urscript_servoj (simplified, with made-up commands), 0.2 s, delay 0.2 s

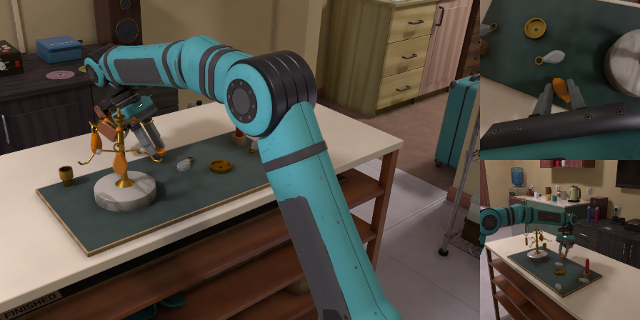R joints 9 29 75 -14 105 -28, 810 -172 51, -52 -16 -84, -32 95 2, 29. Camera -57 567 615, 56 -69 -47, -77 -64 3
servoj([0.1571, 0.5073, 1.3152, -0.2467, 1.8287, -0.4868])
rq_move(188)

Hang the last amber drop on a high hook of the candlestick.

servoj([0.2009, 0.3814, 1.3978, -0.0828, 1.6593, -0.6868])
rq_move(198)
